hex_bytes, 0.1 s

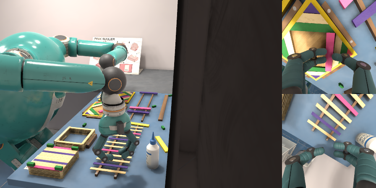R -69 402 555, 1 100 1, 88 -1 48, 20, tips 0 -19 129, 12 18 131, -12 18 131. L -152 451 1015, 0 100 1, 56 1 -83, 11, tips 0 15 130, 12 -13 131, -12 -13 131. Base. Camera 1272, 0 34 94, 100 0 0

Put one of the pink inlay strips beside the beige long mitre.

800800800800800800D778008008008008008008008008007F780680E7FA8287FDFFF800800800800800800800800800800800800
